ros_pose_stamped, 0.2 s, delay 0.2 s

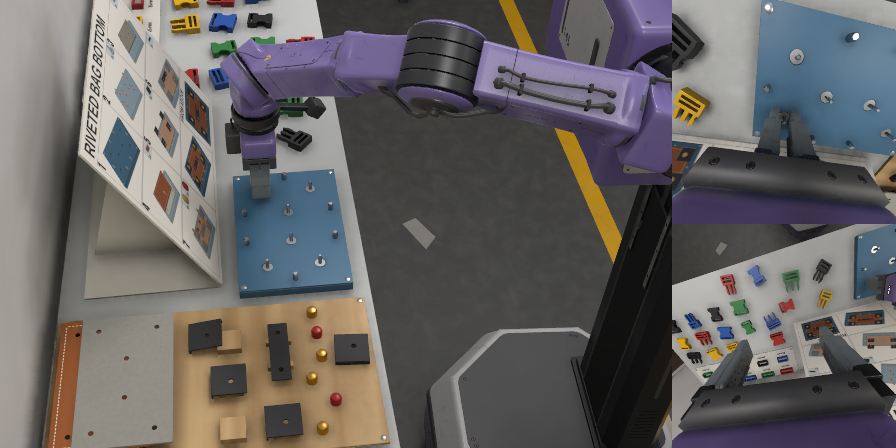R 598 -266 1104, 0 0 -100, 0 100 0, 94. L 575 -5 881, 0 0 -100, -7 100 0, 15. Base. Camera 510 1043 1848, -3 -70 -71, -100 4 1
right_pose: {position: {x: 0.5977, y: -0.2659, z: 1.1035}, orientation: {x: 0.000, y: -1.000, z: 0.000, w: 0.000}}
right_gripper: {position: 0.0940}
left_pose: {position: {x: 0.5753, y: -0.0047, z: 0.8810}, orientation: {x: -0.037, y: 0.999, z: 0.001, w: 0.001}}
left_gripper: {position: 0.0149}
base: {forward: 0.0000, left: 0.0000, turn_left: 0.000}

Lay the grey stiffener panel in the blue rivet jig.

right_pose: {position: {x: 0.5975, y: -0.2656, z: 1.1038}, orientation: {x: 0.000, y: -1.000, z: 0.000, w: 0.000}}
left_pose: {position: {x: 0.5753, y: -0.0048, z: 0.9041}, orientation: {x: -0.037, y: 0.999, z: 0.001, w: 0.002}}
